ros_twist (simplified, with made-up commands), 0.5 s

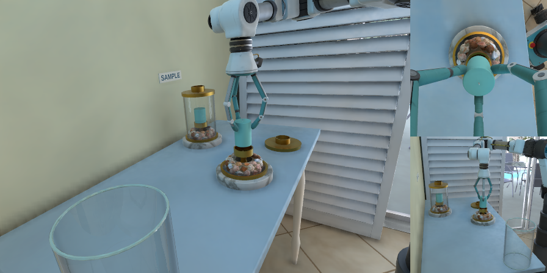R 382 -271 167, 0 0 -100, -43 90 0, 44, tips 0 -28 198, 24 14 199, -25 15 199. Base. Camera 340 391 370, 22 -92 -33, -98 -21 -7

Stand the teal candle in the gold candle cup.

twist: {linear: {x: 0.001, y: 0.000, z: -0.042}, angular: {x: 0.00, y: 0.00, z: 0.00}}
gripper: {position: 0.029}
thumb: {thumb_x: 0.000, thumb_y: 0.000, thumb_z: 0.000}
index: {index_x: 0.000, index_y: 0.000, index_z: 0.000}
middle: {middle_x: 0.000, middle_y: 0.000, middle_z: 0.000}
cmd_vel: {linear: {x: 0.000, y: 0.000}, angular: {z: 0.000}}
